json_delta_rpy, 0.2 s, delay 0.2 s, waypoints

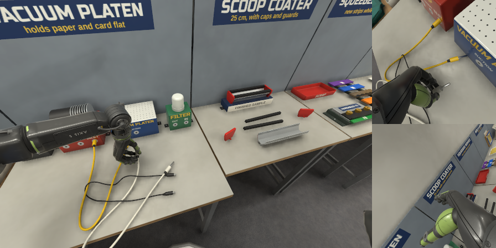R 499 -209 1430, 80 56 -19, 57 -82 -3, 96, tips 15 -12 123, 21 106 124, 4 106 125, -13 107 122, -28 104 102. L 495 150 878, 11 -49 -86, 13 -85 50, 9, tips 13 -36 124, 22 -60 126, 3 -60 126, -12 -53 122, -28 -55 109. Base. Camera 105 -11 1402, 71 -9 -69, -13 -99 0

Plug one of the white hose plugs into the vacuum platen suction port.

{"right": {"position": {"x": 0.3, "y": -0.3, "z": -0.3}, "rotation": {"roll": 0.0, "pitch": -0.1, "yaw": 0.0}}, "left": {"position": {"x": 21.1, "y": 7.3, "z": 0.0}, "rotation": {"roll": 0.2, "pitch": 0.0, "yaw": -0.1}, "grip": 0.00, "thumb": {"thumb_x": 5.1, "thumb_y": -27.6, "thumb_z": -11.9}, "index": {"index_x": -1.9, "index_y": 17.7, "index_z": -7.0}, "middle": {"middle_x": 0.7, "middle_y": 9.4, "middle_z": -4.6}, "ring": {"ring_x": 0.1, "ring_y": 0.8, "ring_z": 0.0}, "little": {"little_x": 0.1, "little_y": 0.0, "little_z": 0.0}}}
